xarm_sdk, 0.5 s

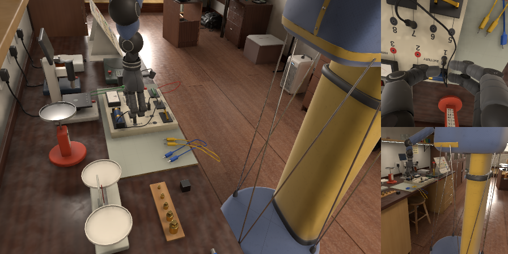R 691 -136 858, 1 1 -100, -22 97 0, 15, tips 0 -20 159, 15 18 160, -15 18 160. Base. Camera 734 730 1431, -24 -77 -59, -97 24 9
arm.set_servo_cartesian([690.7, -135.7, 858.0, 179.8, 0.5, -167.1])
arm.set_gripper_position(85)
arm.move_thumb(0.0, -19.7, 158.5)
arm.move_index(15.2, 18.1, 160.4)
arm.move_middle(-15.2, 18.0, 159.9)
base.move(0.0, 0.0, 0.0)

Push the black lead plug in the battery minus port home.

arm.set_servo_cartesian([692.0, -136.1, 838.0, 179.3, 0.1, -167.1])
arm.set_gripper_position(82)
arm.move_thumb(0.0, -19.6, 158.5)
arm.move_index(15.2, 18.0, 160.5)
arm.move_middle(-15.2, 17.7, 160.1)
